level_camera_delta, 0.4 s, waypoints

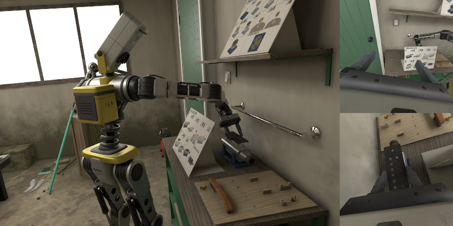R 326 406 1128, 18 75 -63, -98 9 -17, 52. L -322 33 1514, 95 30 1, -4 14 -99, 110. Base. Camera 552, -2 21 98, 100 9 0

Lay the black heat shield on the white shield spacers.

R504505506500500500490 L500500500500500500500 B500500500
